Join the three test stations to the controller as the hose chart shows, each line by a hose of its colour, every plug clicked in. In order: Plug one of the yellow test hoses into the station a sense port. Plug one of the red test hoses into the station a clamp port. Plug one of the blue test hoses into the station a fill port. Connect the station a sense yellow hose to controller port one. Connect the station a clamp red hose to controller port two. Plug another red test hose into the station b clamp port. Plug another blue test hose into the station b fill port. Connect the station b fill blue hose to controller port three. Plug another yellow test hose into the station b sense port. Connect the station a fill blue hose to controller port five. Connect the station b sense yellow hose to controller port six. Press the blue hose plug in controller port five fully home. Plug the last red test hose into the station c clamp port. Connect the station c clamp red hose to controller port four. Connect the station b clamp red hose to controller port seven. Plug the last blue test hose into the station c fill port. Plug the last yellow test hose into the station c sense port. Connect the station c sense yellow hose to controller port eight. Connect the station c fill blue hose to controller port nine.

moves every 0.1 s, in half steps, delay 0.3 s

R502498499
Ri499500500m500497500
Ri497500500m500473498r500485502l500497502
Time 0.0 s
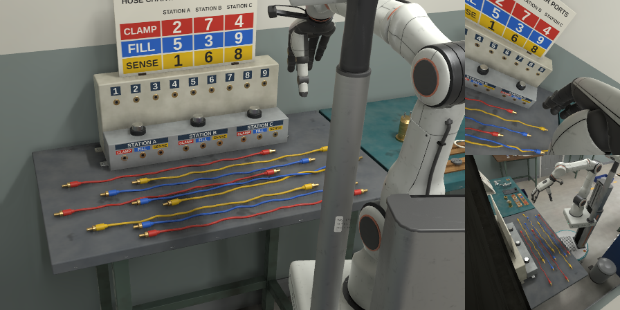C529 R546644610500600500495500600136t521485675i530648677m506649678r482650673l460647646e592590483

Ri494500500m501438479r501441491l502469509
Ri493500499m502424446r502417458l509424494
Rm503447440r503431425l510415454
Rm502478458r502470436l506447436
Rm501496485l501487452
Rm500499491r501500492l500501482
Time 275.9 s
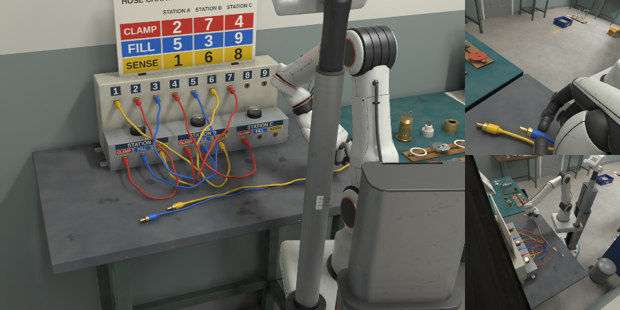C529 R580719637519593530565511425000t525552654i529581657m509564589r485561579l469560572e575607558

R489480491506466510500
R486482496506466510500
R474488507504464510500
R462494517504464510500
R453498525504464510500
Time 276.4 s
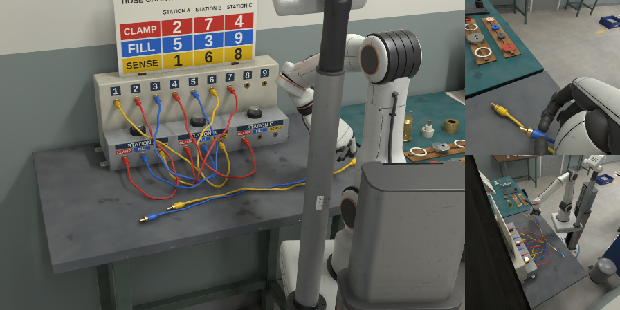C529 R576714635499592539585521452000t525552654i529581657m509564589r485561579l469560572e582603540

R448498529503464513500
R448498532502464511500
R448498532502464511500
R447498533501464513500
R447498533499464514500
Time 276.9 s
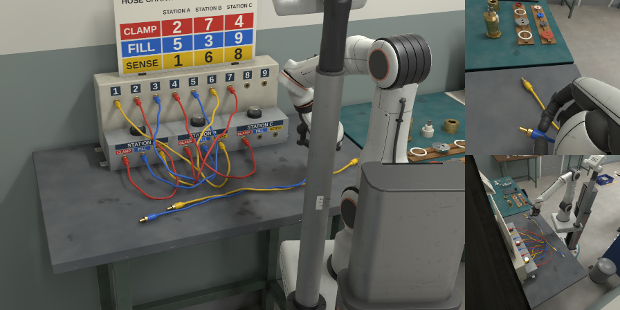C529 R563713641477590538593531483000t525552654i529581657m509564589r485561579l469560572e586603533

R448500535499464514500
R447508533501466513500
R444528533499470511500
R444548530499476508500
R454546535501484507500
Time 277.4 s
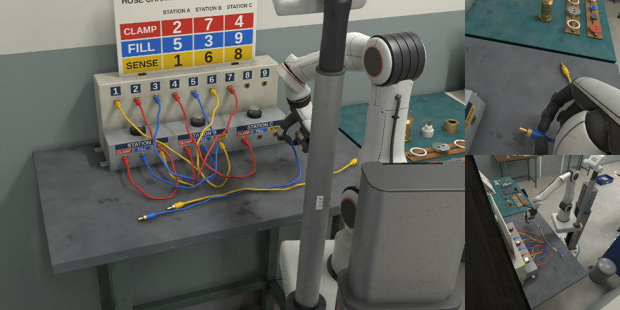C529 R547714649457586526590541514000t525552654i529581657m509564589r485561579l469560572e584603537

R468534536501492504500
R481520536
R490510528
hold
R501500502
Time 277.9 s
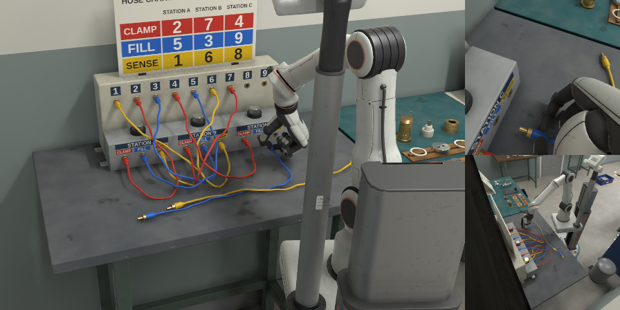C529 R534724658449584517584546529000t525552654i529581657m509564589r485561579l469560572e578605550

hold
hold
hold
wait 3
R496494511492502499500
R491492524485502498500
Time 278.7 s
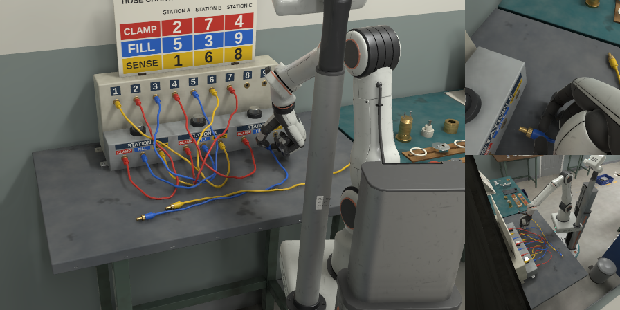C529 R533725661448584517584546528000t525552654i529581657m509564589r485561579l469560572e576606554

R490494525
R493498517496500498500
R496496511
R496496511
R498498510
